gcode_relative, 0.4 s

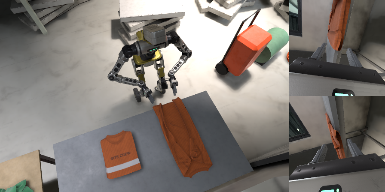R 450 -135 813, 96 21 -17, -17 -4 -98, 66. L 445 99 812, 96 -20 -17, -17 3 -98, 66. Base. Camera 1161 -416 2430, -44 12 -89, 34 94 -4

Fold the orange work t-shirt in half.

T1 G91 G1 X10.1 Y0.9 Z-5.9 A0.0 B0.0 C0.0 S75.0
T2 G91 G1 X11.7 Y-1.6 Z-5.2 A0.0 B0.0 C0.0 S74.5
